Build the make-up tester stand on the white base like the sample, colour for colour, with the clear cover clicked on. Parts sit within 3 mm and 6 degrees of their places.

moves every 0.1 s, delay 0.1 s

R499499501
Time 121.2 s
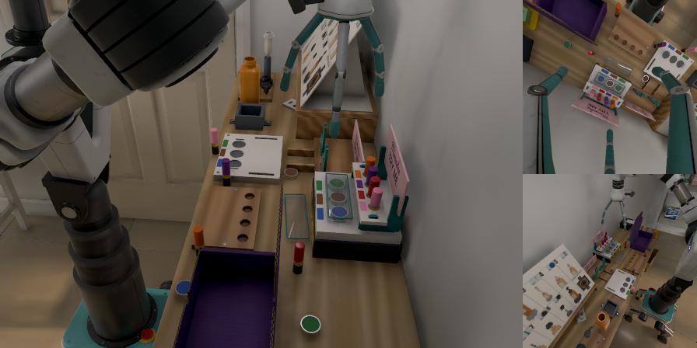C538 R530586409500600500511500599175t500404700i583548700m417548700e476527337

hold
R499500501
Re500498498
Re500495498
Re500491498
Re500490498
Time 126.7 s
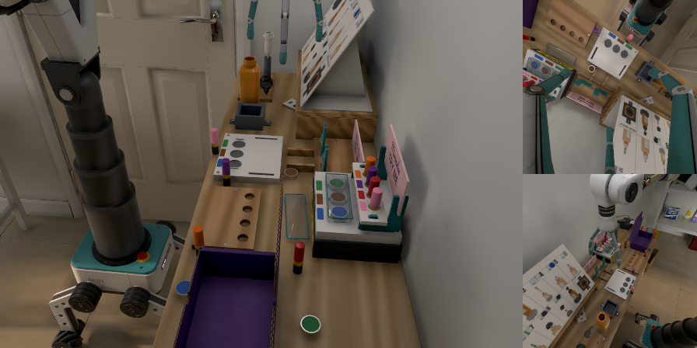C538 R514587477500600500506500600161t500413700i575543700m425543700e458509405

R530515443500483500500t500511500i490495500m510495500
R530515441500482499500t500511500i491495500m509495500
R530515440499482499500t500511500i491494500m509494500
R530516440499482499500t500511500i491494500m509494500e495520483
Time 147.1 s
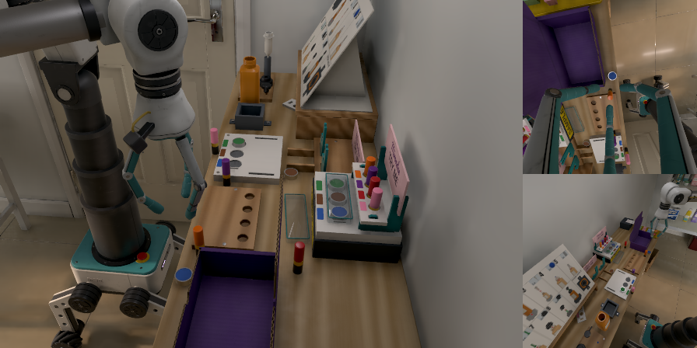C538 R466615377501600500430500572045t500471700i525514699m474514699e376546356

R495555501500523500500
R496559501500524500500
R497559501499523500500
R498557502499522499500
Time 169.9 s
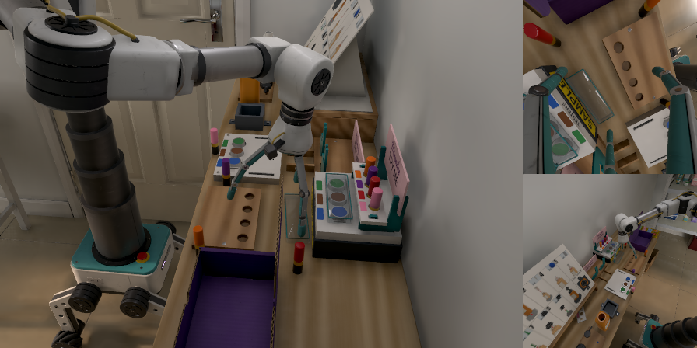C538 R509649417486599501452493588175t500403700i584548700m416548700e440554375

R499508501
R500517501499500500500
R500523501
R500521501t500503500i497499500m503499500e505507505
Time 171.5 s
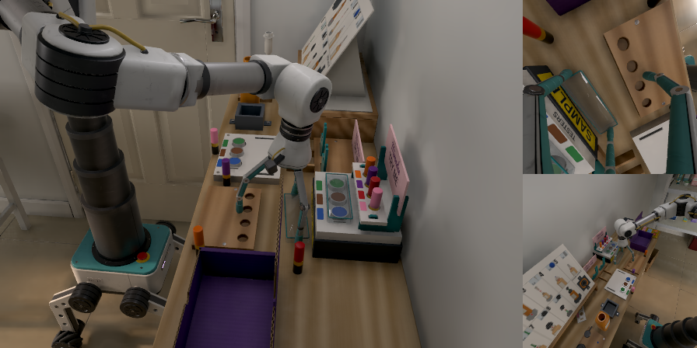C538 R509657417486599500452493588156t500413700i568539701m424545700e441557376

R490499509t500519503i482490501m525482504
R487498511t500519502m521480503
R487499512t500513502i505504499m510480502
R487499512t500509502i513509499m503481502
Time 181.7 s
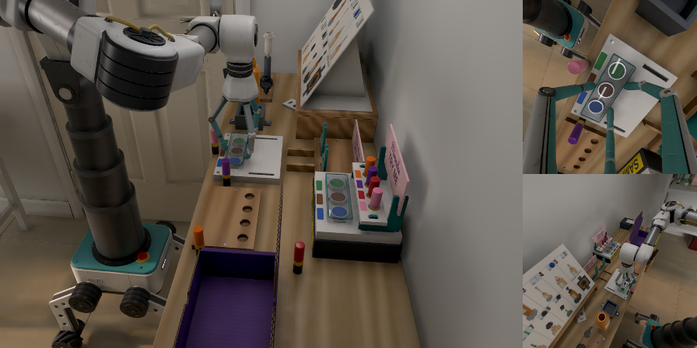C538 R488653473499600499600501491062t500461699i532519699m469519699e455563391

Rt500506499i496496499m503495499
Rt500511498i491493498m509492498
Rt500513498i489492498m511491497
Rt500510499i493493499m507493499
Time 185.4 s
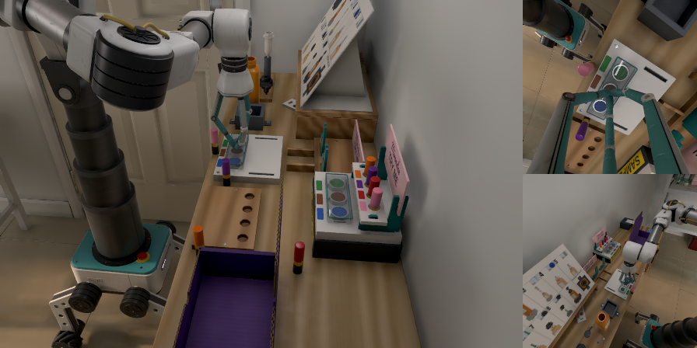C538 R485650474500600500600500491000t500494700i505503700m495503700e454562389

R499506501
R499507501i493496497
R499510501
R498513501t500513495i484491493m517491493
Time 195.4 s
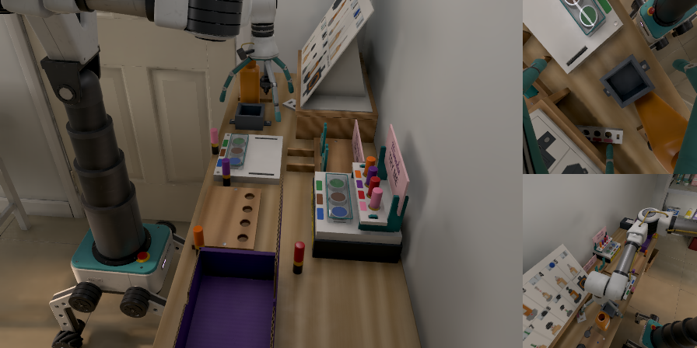C538 R503650519503599489471511595175t500376683i607562682m393561683e478557441

R502517502
hold
hold
R499500501
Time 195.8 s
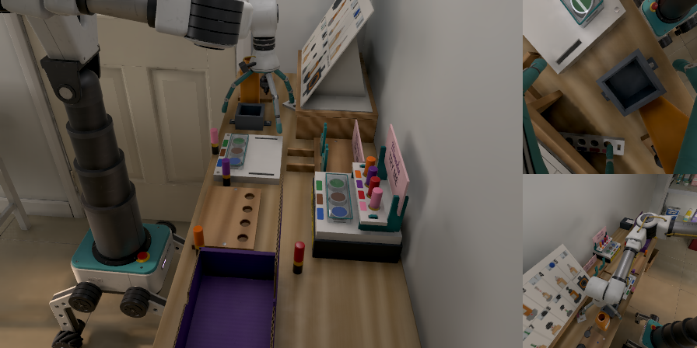C538 R504658520503599489471511595175t500376683i607562682m393561683e477561443

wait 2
R502501501500499500500
R505502502
R508504503500498500500
R509505503499498500500
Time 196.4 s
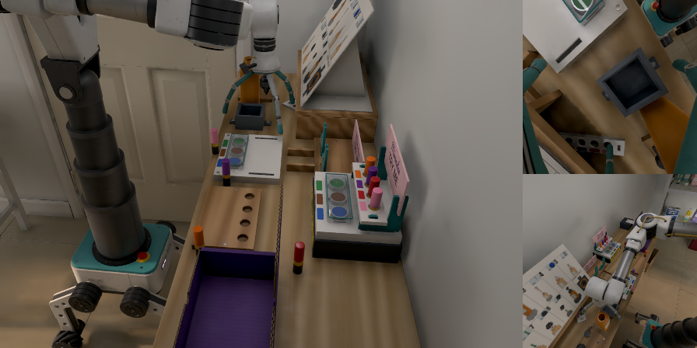C538 R505658520503599489470511595175t500376683i607562682m393561683e477561443

R507506503
R504505502498499501500
R500503501
R497500498499499502500
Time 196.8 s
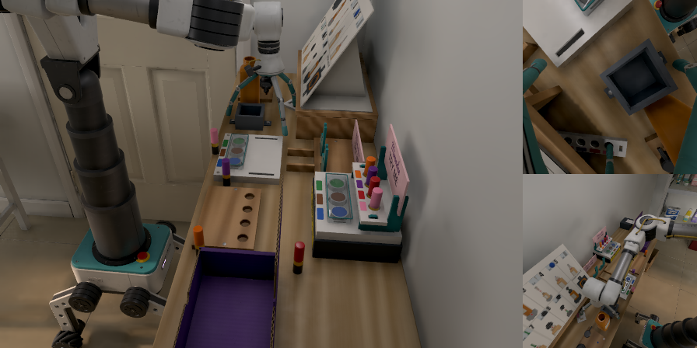C538 R508660520503599488468512594175t500376683i607562682m393561683e477563445

R493498496499499503500
R489497492500499503500
R485497491500499503500
R483497489500499503500
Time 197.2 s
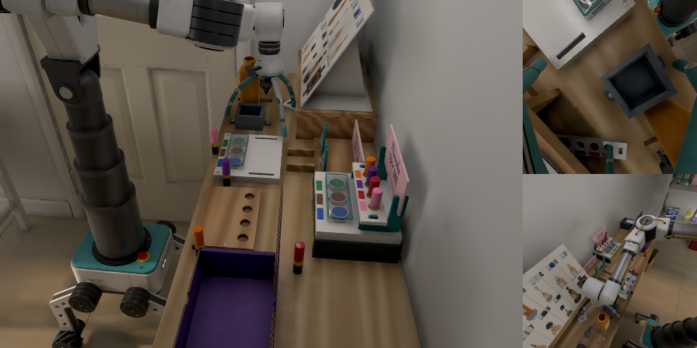C538 R506660519500599487467512594175t500376683i607562682m393561682e477563445

R482497489
R483498487499500502500
R485498485
R489499483499501501500
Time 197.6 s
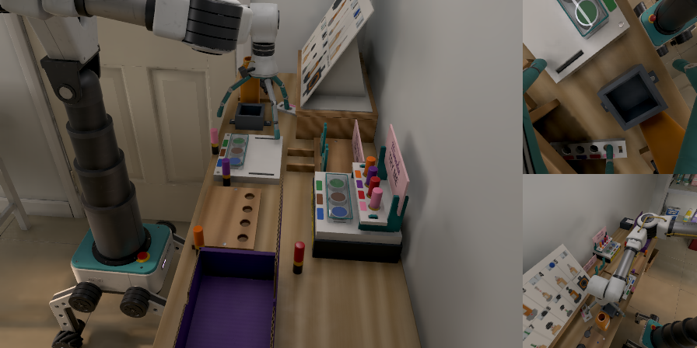C538 R501660515497599488466511593175t500376683i607562682m393561682e477562439

R494499482
R499499481
R504499482e498495485
R506499484500501500500
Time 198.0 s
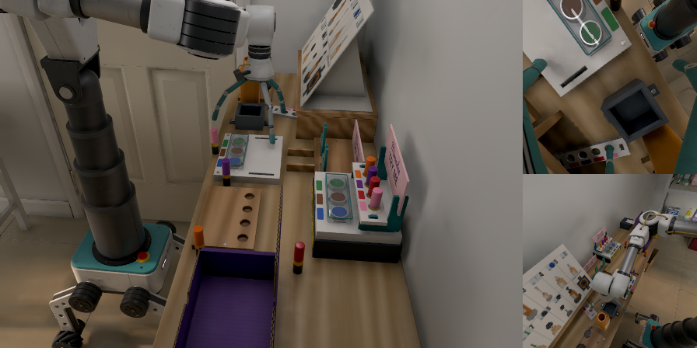C538 R498660509497599487467511594175t500376683i607562682m393561682e476562434

R506499488
R504499492
hold
hold
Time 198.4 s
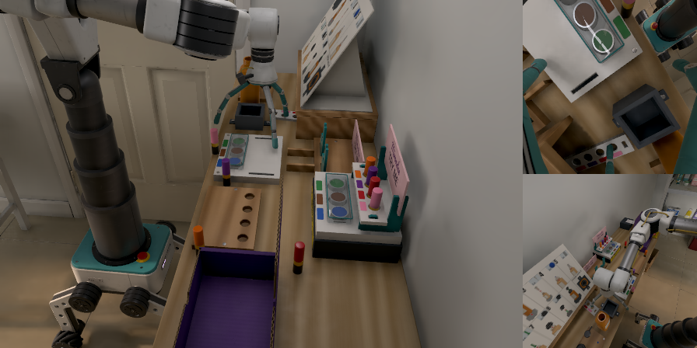C538 R500660505497599487467511594175t500376683i607562682m393562682e475561430

hold
R500499501
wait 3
R500499500499501500500
R501499498499502501500
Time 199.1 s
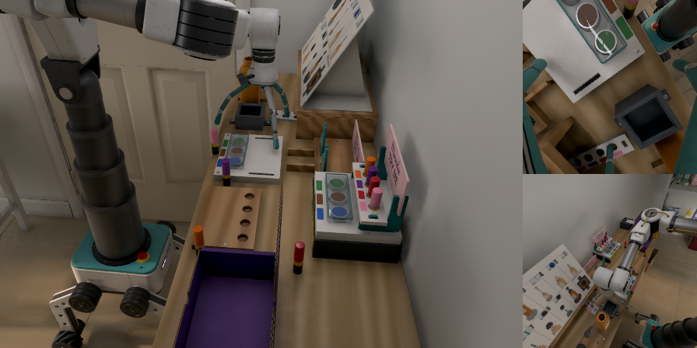C538 R501660504496599487468511594175t500376683i607562682m393561683e475561430

R502499494500503501500
R503499490500504501500
R502499486500505501500
R501498485500506501500m498501499
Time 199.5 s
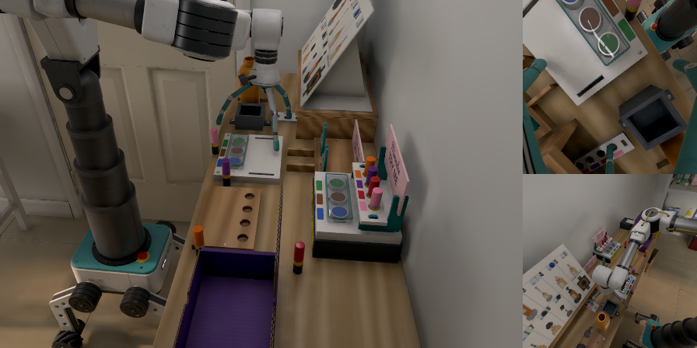C538 R501660501495599487471511595175t500376683i607562682m393562683e475561429

R499498484500506501500
R496498483500506501500
R493498483500505501500
R491498483500505501500m501500500
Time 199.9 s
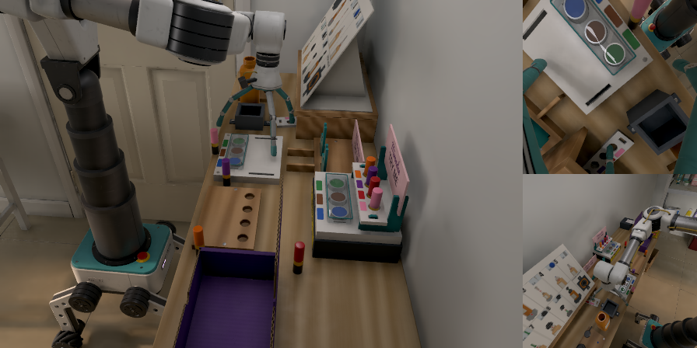C538 R501659496493599488477510597175t500376683i607562682m392562682e474560424

R489499484
R488499483
R485499484m499500500
R484499484
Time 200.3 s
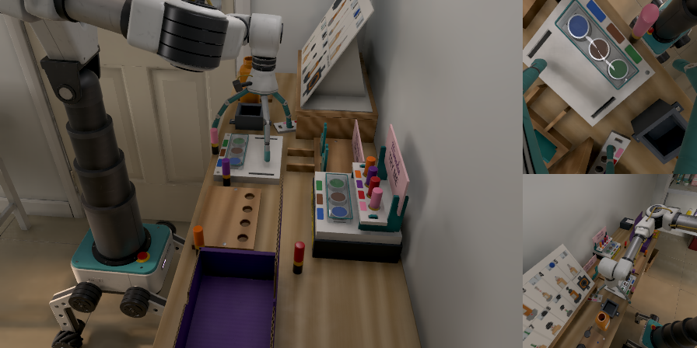C538 R498659491492599488480510598175t500376683i607562682m393562682e472560418

R484499486e493496482
R485499488
R487499491
R491498494
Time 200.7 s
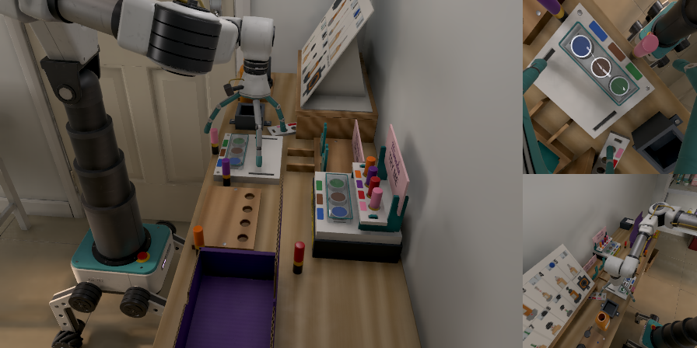C538 R493659486492599488480510598175t500376683i607562682m392563682e469559412

R494497497
R497494499
R498487498499498498500
R498481496498495496500
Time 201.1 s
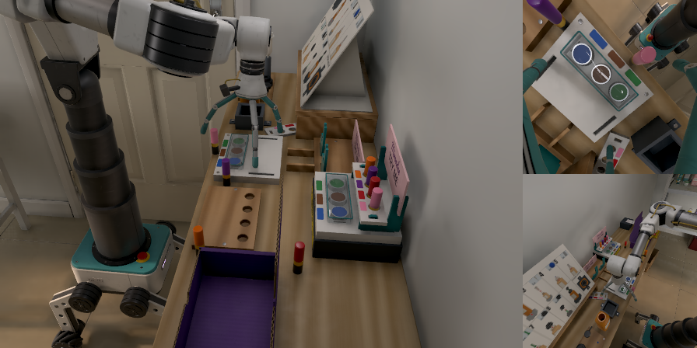C538 R491658484492599488480510598175t500376683i607562682m392562682e468559410

R498476493496490493500
R497474491494487491500
R500474489493484490500
R502475488493484490500
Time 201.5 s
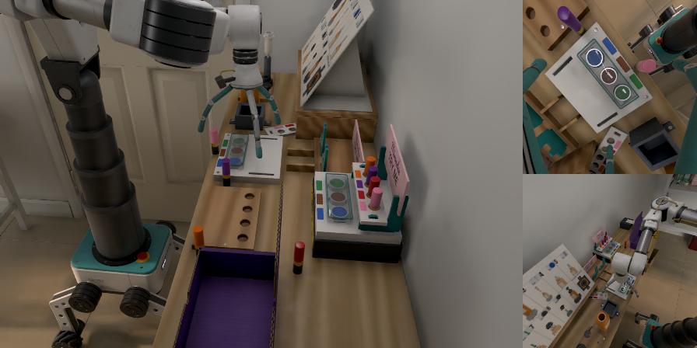C538 R491651481501599484471516594175t500376683i607562682m392562682e468554408

R508477487493483491500
R513480487493482492500
R518485490493482492500
R520490494494483491500e499489498
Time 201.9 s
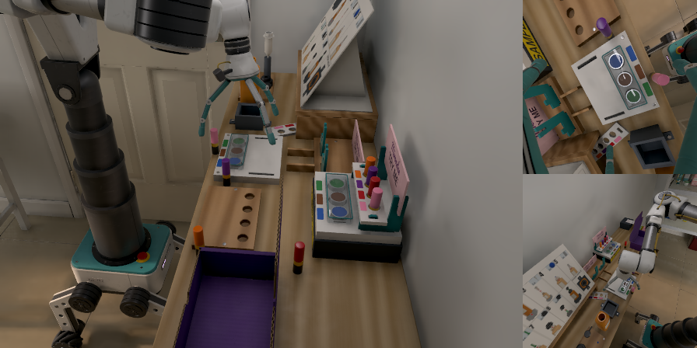C538 R495644476515596478455527585175t500376683i607562682m392562682e467548406

R521494500494483490500e501490501
R521496505494484489500
R521496509494484488500
R521495510493484488500
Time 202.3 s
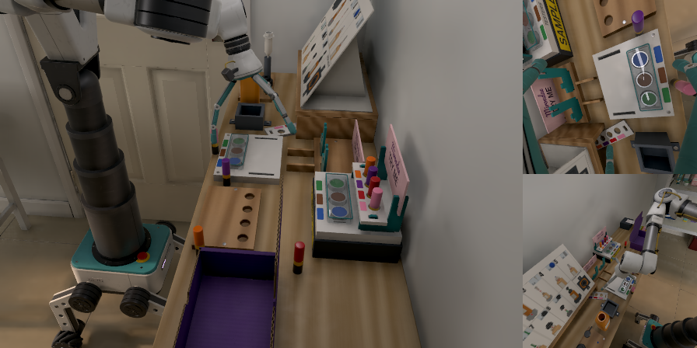C538 R503641475530592476443538573175t500376683i607562682m392562682e468545407

R520494510492484489500
R519493509491485489500
R517493509490486489500
R515493509489486489500
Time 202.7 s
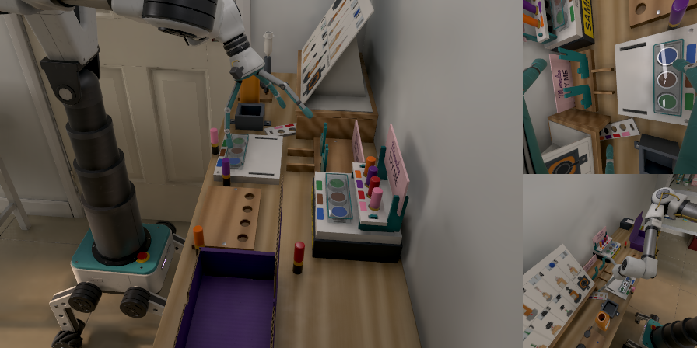C538 R511639478546585474437551558175t500376683i607562682m392562682e470544411

R514494509489487489500
R514495510488488488500
R514498509488489487500
R514501508487490487500
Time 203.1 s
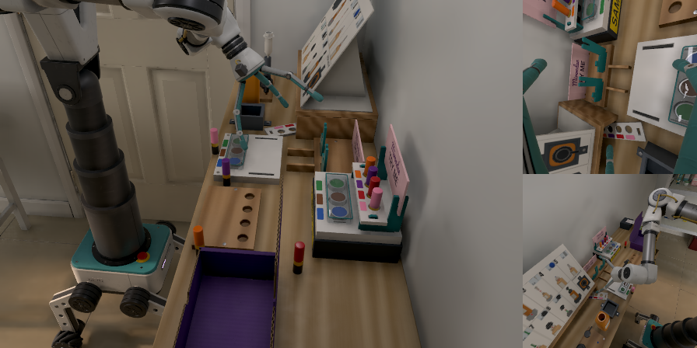C538 R517637480560575472437566541175t500376683i607562682m392562682e473543418

R514504507486490487500
R515507507485491487500
R515508509485492486500
R517508511486493486500
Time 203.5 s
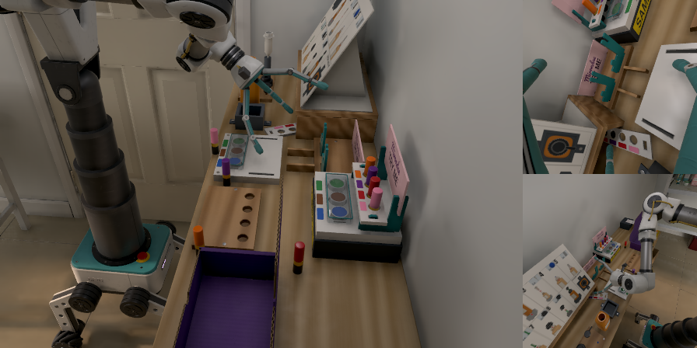C538 R523638482573560468444580523175t500376683i607562682m392562682e476545427

R521508514486494486500
R525508515487495487500
R525506515489496490500e502520526
R521505512492497492500e500521515
